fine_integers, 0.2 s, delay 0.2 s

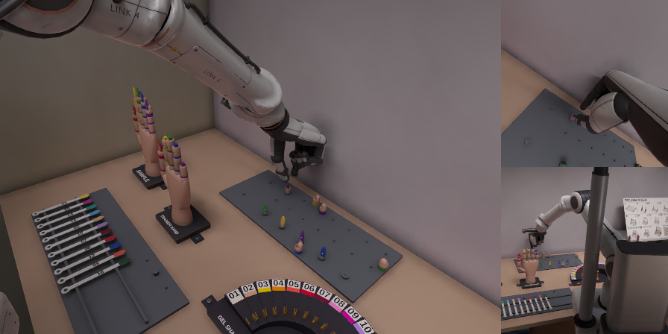R 759 395 78, 6 1 -100, 95 29 6, 3, tips 21 49 176, 22 84 178, 9 62 106, -14 57 94, -31 55 85. Base. Camera 372 -213 548, 34 77 -54, 92 -40 2
75910,39526,7789,18404,24939,651,319,2147,4857,17641,2245,8395,17791,890,6216,10601,-1407,5700,9396,-3052,5537,8470,0,0,0

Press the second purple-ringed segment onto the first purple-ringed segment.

75791,39634,7422,18450,24932,734,354,2150,4844,17644,2242,8397,17815,886,6191,10631,-1397,5717,9449,-2939,5550,8450,-3,-6,0
